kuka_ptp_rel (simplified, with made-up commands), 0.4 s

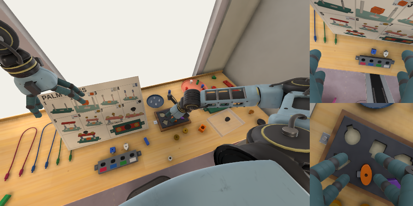R joints 57 79 -89 127 -128 54 -50, 402 -271 61, 32 11 -94, 32 -95 0, 38, tips 19 -27 131, 19 27 131, -19 27 131, -19 -27 131. L joints 97 40 -79 97 -83 104 -32, 477 154 318, 0 0 -100, 0 -100 0, 112, tips 19 66 131, 19 -66 131, -19 -66 131, -19 66 131. Torso joints 740. Base. Head -25 52. Camera 122 -33 633, 56 -26 -79, -42 -91 0

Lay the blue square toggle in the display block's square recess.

R: PTP_REL {A1 5.64, A2 -18.96, A3 -2.25, A4 3.22, A5 -6.29, A6 17.77, A7 26.10}
R: GRIP(38.0)
L: PTP_REL {A1 0.07, A2 -0.08, A3 0.03, A4 -0.18, A5 0.04, A6 0.09, A7 -0.08}
SET_torso({t1 -0.9})
